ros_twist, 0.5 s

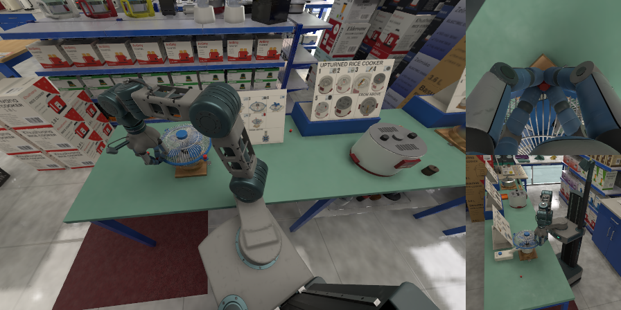R 494 221 1053, 0 0 -100, 92 -39 0, 11, tips 0 -12 158, 13 0 158, 0 18 158, -17 0 157. Base. Head -28 51. Camera 8 128 1550, 56 -30 -78, -47 -88 0

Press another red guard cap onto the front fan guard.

twist: {linear: {x: -0.001, y: -0.002, z: 0.023}, angular: {x: 0.00, y: 0.00, z: 0.00}}
gripper: {position: 0.028}
thumb: {thumb_x: 0.000, thumb_y: -0.027, thumb_z: 0.002}
index: {index_x: 0.030, index_y: -0.002, index_z: 0.003}
middle: {middle_x: 0.000, middle_y: 0.023, middle_z: 0.005}
ring: {ring_x: -0.025, ring_y: -0.002, ring_z: 0.006}
cmd_vel: {linear: {x: 0.000, y: 0.000}, angular: {z: 0.000}}
head: {pan: 0.00, tilt: 0.00}
